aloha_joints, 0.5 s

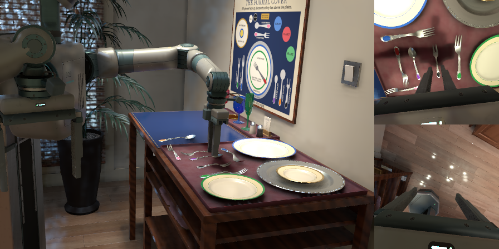R joints 109 105 -79 130 -74 116 -102, 275 -552 221, 0 0 -100, -77 -64 0, 128. L joints 97 33 -102 103 94 -81 95, 593 142 70, -1 1 -100, 42 -91 -1, 28. Torso joints 653. Base. Camera 624 -1240 532, -9 96 -26, 99 11 4
[1.685, 0.569, -1.781, 1.801, 1.637, -1.413, 1.653, 0.22, 1.904, 1.835, -1.375, 2.265, -1.292, 2.018, -1.782, 1.00, 0.653, 0.000, 0.000, 0.000]

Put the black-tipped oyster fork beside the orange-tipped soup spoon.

[1.677, 0.560, -1.780, 1.794, 1.626, -1.404, 1.656, 0.22, 1.904, 1.835, -1.375, 2.264, -1.292, 2.018, -1.783, 1.00, 0.653, 0.000, 0.000, -0.001]
